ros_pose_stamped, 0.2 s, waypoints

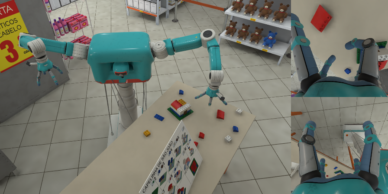R 327 -393 326, 0 0 -100, -70 71 0, 126, tips 0 -73 123, 72 0 123, 0 72 123, -72 0 123. L 359 578 106, 0 1 -100, 93 -36 0, 35, tips 0 26 112, 96 0 109, 0 -23 112, -93 0 111. Base. Camera 1345 169 1137, -71 -1 -70, 2 100 -3
right_pose: {position: {x: 0.3266, y: -0.3935, z: 0.3259}, orientation: {x: -0.380, y: 0.925, z: 0.002, w: 0.000}}
right_gripper: {position: 0.1261}
right_thumb: {thumb_x: 0.0000, thumb_y: -0.0726, thumb_z: 0.1232}
right_index: {index_x: 0.0724, index_y: 0.0000, index_z: 0.1233}
right_middle: {middle_x: 0.0000, middle_y: 0.0724, middle_z: 0.1233}
right_ring: {ring_x: -0.0724, ring_y: 0.0000, ring_z: 0.1233}
left_pose: {position: {x: 0.3594, y: 0.5780, z: 0.1060}, orientation: {x: -0.825, y: -0.565, z: -0.004, w: 0.002}}
left_gripper: {position: 0.0354}
left_thumb: {thumb_x: 0.0000, thumb_y: 0.0257, thumb_z: 0.1118}
left_index: {index_x: 0.0958, index_y: 0.0000, index_z: 0.1090}
left_middle: {middle_x: 0.0000, middle_y: -0.0231, middle_z: 0.1120}
left_ring: {ring_x: -0.0932, ring_y: 0.0000, ring_z: 0.1113}
base: {forward: 0.0000, left: 0.0000, turn_left: 0.000}

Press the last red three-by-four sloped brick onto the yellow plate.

right_pose: {position: {x: 0.3265, y: -0.3934, z: 0.3259}, orientation: {x: -0.381, y: 0.924, z: 0.003, w: 0.000}}
right_middle: {middle_x: 0.0000, middle_y: 0.0723, middle_z: 0.1233}
left_pose: {position: {x: 0.3698, y: 0.5977, z: 0.0960}, orientation: {x: -0.830, y: -0.558, z: -0.005, w: 0.000}}
left_gripper: {position: 0.0724}
left_thumb: {thumb_x: 0.0000, thumb_y: 0.0439, thumb_z: 0.1234}
left_index: {index_x: 0.0962, index_y: 0.0000, index_z: 0.1087}
left_middle: {middle_x: 0.0000, middle_y: -0.0432, middle_z: 0.1231}
left_ring: {ring_x: -0.0956, ring_y: 0.0000, ring_z: 0.1089}
base: {forward: -0.0002, left: 0.0000, turn_left: 0.000}
